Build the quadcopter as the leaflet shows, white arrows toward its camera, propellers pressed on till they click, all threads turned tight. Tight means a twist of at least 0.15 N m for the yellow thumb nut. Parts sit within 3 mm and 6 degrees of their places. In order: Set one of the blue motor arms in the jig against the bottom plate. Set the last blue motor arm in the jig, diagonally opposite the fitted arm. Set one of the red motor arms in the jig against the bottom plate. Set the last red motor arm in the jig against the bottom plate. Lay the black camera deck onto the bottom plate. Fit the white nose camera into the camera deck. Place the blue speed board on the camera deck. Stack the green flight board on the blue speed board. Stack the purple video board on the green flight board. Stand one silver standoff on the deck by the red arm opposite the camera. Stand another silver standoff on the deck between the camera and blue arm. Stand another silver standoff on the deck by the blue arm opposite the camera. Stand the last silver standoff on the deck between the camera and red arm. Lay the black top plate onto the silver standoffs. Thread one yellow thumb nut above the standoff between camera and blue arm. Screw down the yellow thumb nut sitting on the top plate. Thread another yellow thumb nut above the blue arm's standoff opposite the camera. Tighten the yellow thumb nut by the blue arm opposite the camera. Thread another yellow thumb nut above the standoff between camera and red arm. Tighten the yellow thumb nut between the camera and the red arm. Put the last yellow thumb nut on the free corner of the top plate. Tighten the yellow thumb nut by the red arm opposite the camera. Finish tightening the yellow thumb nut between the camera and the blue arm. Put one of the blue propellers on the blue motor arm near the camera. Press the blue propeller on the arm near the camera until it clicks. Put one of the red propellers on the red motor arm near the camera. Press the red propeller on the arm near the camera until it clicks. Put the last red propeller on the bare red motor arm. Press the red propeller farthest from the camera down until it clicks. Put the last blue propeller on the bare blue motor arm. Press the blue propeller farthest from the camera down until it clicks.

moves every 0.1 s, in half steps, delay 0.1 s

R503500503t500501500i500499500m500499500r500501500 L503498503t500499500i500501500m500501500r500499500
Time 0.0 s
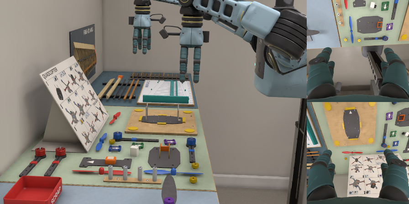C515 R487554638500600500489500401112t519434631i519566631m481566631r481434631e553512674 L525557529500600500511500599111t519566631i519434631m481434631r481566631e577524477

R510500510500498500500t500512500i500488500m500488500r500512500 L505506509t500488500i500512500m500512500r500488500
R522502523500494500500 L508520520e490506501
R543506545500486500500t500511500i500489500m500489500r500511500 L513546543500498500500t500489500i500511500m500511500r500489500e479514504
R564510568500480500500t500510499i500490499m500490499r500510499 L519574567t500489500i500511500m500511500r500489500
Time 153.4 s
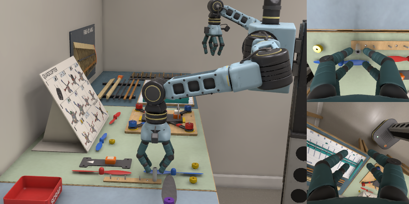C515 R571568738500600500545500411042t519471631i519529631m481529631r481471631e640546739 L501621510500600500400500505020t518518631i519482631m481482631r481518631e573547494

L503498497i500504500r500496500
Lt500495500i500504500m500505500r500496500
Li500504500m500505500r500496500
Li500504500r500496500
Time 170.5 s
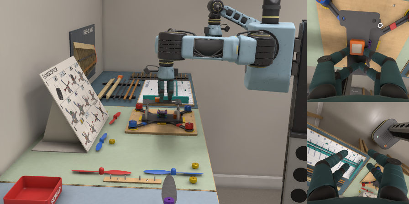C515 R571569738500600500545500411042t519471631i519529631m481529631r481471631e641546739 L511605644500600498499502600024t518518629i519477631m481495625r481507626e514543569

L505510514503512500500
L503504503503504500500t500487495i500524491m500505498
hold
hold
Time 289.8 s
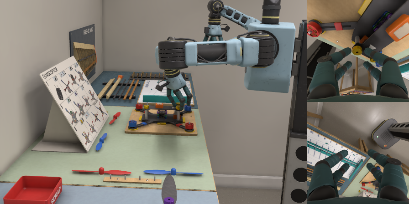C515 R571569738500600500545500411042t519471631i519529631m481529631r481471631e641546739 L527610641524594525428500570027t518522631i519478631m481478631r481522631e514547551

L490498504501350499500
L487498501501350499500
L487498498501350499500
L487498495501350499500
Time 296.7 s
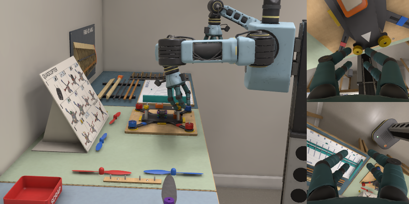C515 R571569738500600500545500411042t519471631i519529631m481529631r481471631e641545739 L528610637534594490528500596028t519522631i519478632m481478631r481521631e514548566

L501500513501350499500
L498498513501350499500
L494498511501350499500e506486431
L491498508500350500500e506474442
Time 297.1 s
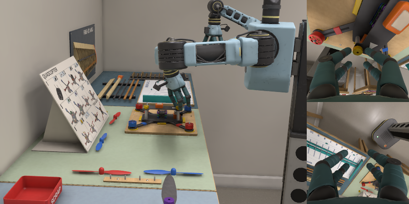C515 R571569738500600500545500411042t519471631i519529631m481529631r481471631e641545739 L528610640529594520445500583028t519522631i519478632m481478631r481521631e514548553

L490498507501350499500
L487498504501350499500
L487498501501350499500
L487498498501350499500
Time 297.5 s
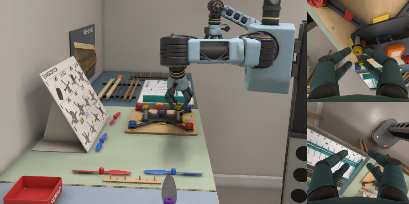C515 R571569738500600500545500411042t519471631i519529631m481529631r481471631e640546739 L525610641504594535401499513028t519522631i519478632m481478631r481521631e515543547

L487498495501350499500
L489498494503356500500
L492498494503396500500
L496498496501442501500
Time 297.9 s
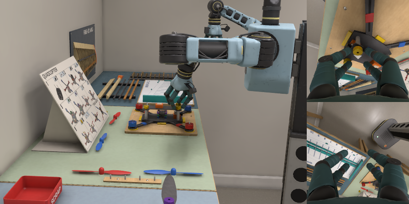C515 R571569738500600500545500411042t519471631i519529631m481529631r481471631e640546739 L522610641478593528421500438028t519522631i519478632m481478631r481521631e514544553

hold
hold
hold
hold
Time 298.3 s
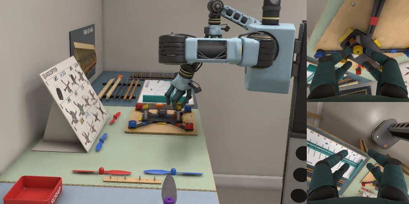C515 R571569738500600500545500411042t519471631i519529631m481529631r481471631e640546739 L522610640475593526427500431028t519522631i519478632m481478631r481521631e514544554

L501500499500504500500t500496500i500506499m500505500r500496500
L501500499500512500500
L503500500500526500500t500496500i500506499m500505500
L506498500501542499500t500496500i500504500m500505500r500496500e503492483
L508498500501570499500t500496500i500499500r500496500
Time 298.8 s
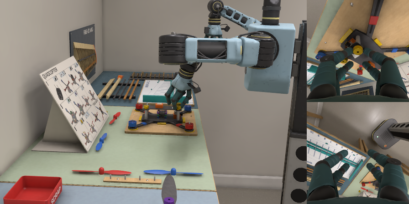C515 R571569738500600500545500411042t519471631i519529631m481529631r481471631e640546739 L522610641478593528422500438020t519519631i519483631m481483631r481518631e514544553

L510498502501596499500t500498499i500505498m500504498r500497499
L511498500500620500500t500494498i500512496m500510496r500491497
L514498500503634500500t500490496i500520492m500516493r500485493
L516498496503644500500t500489496i500520492m500515493r500485493
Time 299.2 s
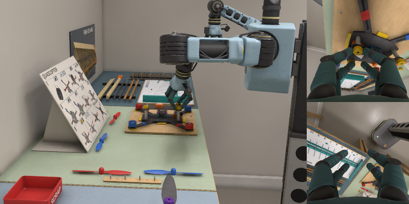C515 R571568738500600500545500411042t519471631i519529631m481529631r481471631e641546739 L524610641496594534401500488017t519517630i519484631m481489629r481512629e515543548

L516498493503650500500t500488496i500520492m500512495r500488495
L513498490501652499500m500509496
L512498489501652499500
L510498488501652499500i500521491
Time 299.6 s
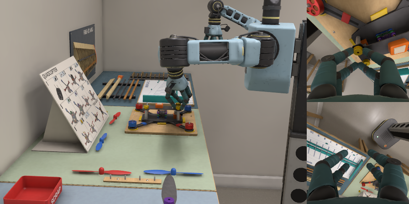C515 R571569738500600500545500411042t519471631i519529631m481529631r481471631e641546739 L527610640527594523433501574015t519516630i519484631m481495627r481507627e514547552

L508498485503652500500e495508573
L506498483503652500500e498502579
L502498482501650499500e500494582
L499498484500650500500
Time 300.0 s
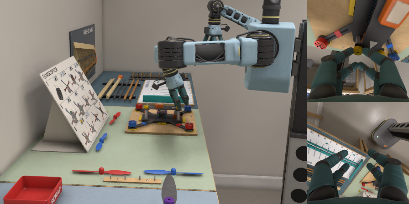C515 R571568738500600500545500411042t519471631i519529631m481529631r481471631e641545739 L528610638536593499502500600015t519516630i519484631m481495627r481506627e513548564

L496498484500650500500
L492498486501652501500
L490498487500652500500
L488498490501652501500
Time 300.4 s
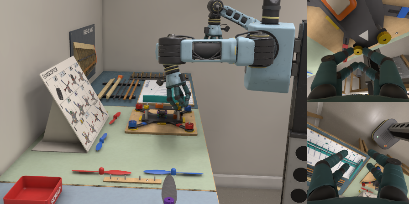C515 R571569738500600500545500411042t519471631i519529631m481529631r481471631e641546739 L527610635523593472577500564015t519516631i519484631m481495627r481506627e515546575

L487498493500650500500
L486498497500650500500
L486498500500650500500
L486498502500650500500
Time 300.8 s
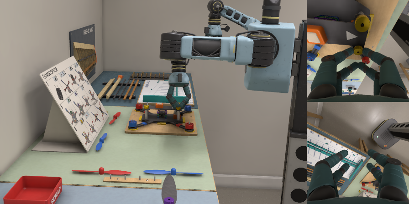C515 R571569738500600500545500411042t519471631i519529631m481529631r481471631e641546739 L524610634494593465598500483015t519516631i519485631m481495627r481506627e516543579

L489498505500650500500e496468479
L491498508500650500500e495466469
L494498511500650500500
L497498511500650500500
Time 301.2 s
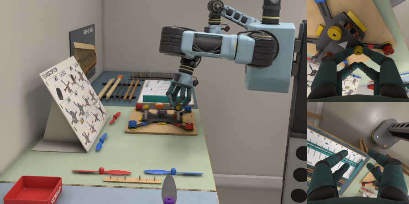C515 R571569738500600500545500411042t519471631i519529631m481529631r481471631e641545739 L521610636469593482551500414015t519516631i519485631m481495627r481506627e515538574

L498498513500642500500i500519491m500508496r500492496
L500498508500602500500
L501498504500556500500
hold
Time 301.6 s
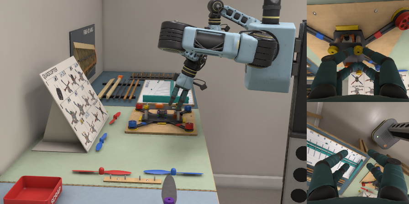C515 R571568738500600500545500411042t519471631i519529631m481529631r481471631e641545739 L521610639465593507480500402015t519516631i519485631m481495627r481506627e514535566

hold
L500498497
hold
L500498497500498500500t500494498i500510496m500504498r500496498
L500498497500494500500t500501500i500501500m500499500r500499500
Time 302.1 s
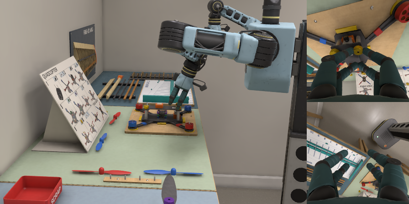C515 R571569738500600500545500411042t519471631i519529631m481529631r481471631e641545739 L521610639465593509475500403015t519516631i519485631m481495627r481506627e514535566

L499498496500482500500t500502500i500498500m500498500r500502500
L500498494500466500500t500504500i500496500m500496500r500504500
L500498492500444500500t500505500i500495499m500491501r500509501
L503500489500418500500t500505500m500489502r500511502
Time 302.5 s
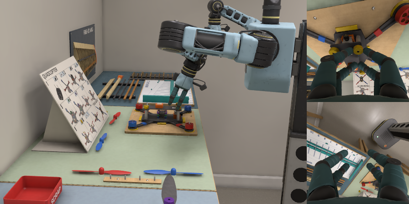C515 R571569738500600500545500411042t519471631i519529631m481529631r481471631e641545739 L520610638465593504487500401022t519520631i519482631m481492628r481509628e514535568

L505500487500392500500t500502500i500497500m500489503r500510503
L508500485501372501500m500492502r500507502
L510498485499360501500t500499500r500505501
L512498486499354501500m500497501r500503501
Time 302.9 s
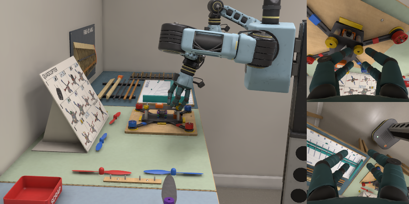C515 R571569738500600500545500411042t519471631i519529631m481529631r481471631e641545739 L521610636469594483547500412028t519523631i519478631m481481630r481519630e515539576

L513498488499350501500
L514500489500350503500
L516500493500350503500
L517500498500350500500
